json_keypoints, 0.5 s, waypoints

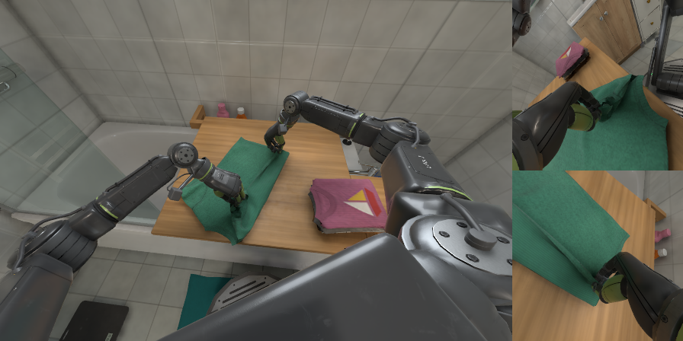R 538 -307 793, -23 -24 -94, 67 66 -33, 0, tips 16 44 121, 16 59 125, 4 57 125, -13 53 122, -28 55 110. L 380 -59 800, -3 -5 -100, 55 83 -6, 0, tips 14 -50 120, 18 -60 126, 4 -56 125, -13 -51 122, -28 -52 109. Base. Head -22 52. Camera 93 -30 1328, 57 -23 -79, -37 -93 0
{"right": {"points": [565.6, -278.5, 906.6, 531.4, -314.0, 796.7, 544.8, -300.8, 790.1], "thumb": [15.5, 44.0, 121.4], "index": [16.1, 59.1, 124.9], "middle": [3.8, 56.9, 124.8], "ring": [-12.9, 52.7, 121.5], "little": [-27.7, 54.7, 109.6]}, "left": {"points": [384.0, -53.2, 919.3, 385.3, -50.7, 799.0, 374.3, -67.3, 800.2], "thumb": [13.5, -49.7, 119.6], "index": [17.5, -59.9, 126.0], "middle": [3.6, -56.1, 125.1], "ring": [-12.6, -50.8, 121.7], "little": [-28.1, -52.4, 109.4]}, "base": [0.0, 0.0, 0.000], "head": [-0.383, 0.907]}

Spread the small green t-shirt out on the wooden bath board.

{"right": {"points": [567.4, -276.9, 904.8, 531.7, -313.5, 795.7, 545.1, -300.3, 788.8], "thumb": [19.5, 70.4, 106.9], "index": [19.3, 38.2, 116.3], "middle": [4.5, 47.3, 120.1], "ring": [-12.9, 52.6, 121.6], "little": [-27.7, 54.6, 109.6]}, "left": {"points": [385.4, -51.2, 914.1, 384.6, -51.1, 793.7, 373.6, -67.7, 795.4], "thumb": [19.1, -72.6, 106.4], "index": [20.0, -36.6, 116.4], "middle": [4.8, -46.5, 119.8], "ring": [-12.6, -51.5, 121.7], "little": [-28.0, -52.4, 109.4]}, "base": [0.1, 0.0, 0.000]}
